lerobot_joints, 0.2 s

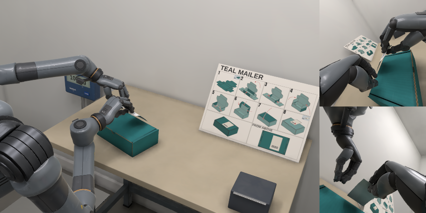R joints 15 12 -39 95 -77 -51 86, 634 -49 156, 88 -13 -47, 46 -6 89, 0, tips 17 38 123, 24 51 124, 6 51 124, -13 47 120. L joints 60 43 -51 83 91 -46 -21, 688 33 122, 8 -27 -96, -50 82 -28, 4, tips 17 -37 124, 24 -57 125, 6 -57 124, -13 -57 121. Torso joints 621. Base. Camera -269 -788 801, 74 48 -48, 57 -82 5
{"right_j1.pos": 14.8, "right_j2.pos": 12.2, "right_j3.pos": -38.5, "right_j4.pos": 95.1, "right_j5.pos": -76.6, "right_j6.pos": -51.1, "right_j7.pos": 86.3, "right_grip.pos": 0, "right_thumb_x.pos": 17.1, "right_thumb_y.pos": 38.4, "right_thumb_z.pos": 122.9, "right_index_x.pos": 23.8, "right_index_y.pos": 51.0, "right_index_z.pos": 124.4, "right_middle_x.pos": 5.6, "right_middle_y.pos": 51.3, "right_middle_z.pos": 124.3, "right_ring_x.pos": -12.6, "right_ring_y.pos": 46.9, "right_ring_z.pos": 120.3, "left_j1.pos": 59.6, "left_j2.pos": 43.3, "left_j3.pos": -50.7, "left_j4.pos": 82.6, "left_j5.pos": 91.2, "left_j6.pos": -46.5, "left_j7.pos": -20.5, "left_grip.pos": 4, "left_thumb_x.pos": 16.7, "left_thumb_y.pos": -36.5, "left_thumb_z.pos": 123.9, "left_index_x.pos": 24.3, "left_index_y.pos": -56.7, "left_index_z.pos": 125.1, "left_middle_x.pos": 5.6, "left_middle_y.pos": -56.9, "left_middle_z.pos": 124.1, "left_ring_x.pos": -13.5, "left_ring_y.pos": -57.2, "left_ring_z.pos": 121.4, "t1.pos": 621.4, "forward.pos": 0.0, "left.pos": 0.0, "turn_left.pos": 0.0}

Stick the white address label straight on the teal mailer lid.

{"right_j1.pos": 14.8, "right_j2.pos": 12.2, "right_j3.pos": -38.4, "right_j4.pos": 95.1, "right_j5.pos": -76.4, "right_j6.pos": -50.8, "right_j7.pos": 86.3, "right_grip.pos": 0, "right_thumb_x.pos": 18.0, "right_thumb_y.pos": 47.0, "right_thumb_z.pos": 120.2, "right_index_x.pos": 23.0, "right_index_y.pos": 45.0, "right_index_z.pos": 122.3, "right_middle_x.pos": 5.6, "right_middle_y.pos": 47.7, "right_middle_z.pos": 122.6, "right_ring_x.pos": -12.7, "right_ring_y.pos": 46.7, "right_ring_z.pos": 120.3, "left_j1.pos": 59.6, "left_j2.pos": 43.3, "left_j3.pos": -50.7, "left_j4.pos": 82.5, "left_j5.pos": 91.2, "left_j6.pos": -46.5, "left_j7.pos": -20.6, "left_grip.pos": 4, "left_thumb_x.pos": 16.8, "left_thumb_y.pos": -36.5, "left_thumb_z.pos": 124.0, "left_index_x.pos": 24.4, "left_index_y.pos": -57.5, "left_index_z.pos": 125.4, "left_middle_x.pos": 5.6, "left_middle_y.pos": -56.9, "left_middle_z.pos": 123.8, "left_ring_x.pos": -13.0, "left_ring_y.pos": -57.1, "left_ring_z.pos": 121.4, "t1.pos": 621.4, "forward.pos": 0.0, "left.pos": 0.0, "turn_left.pos": 0.0}
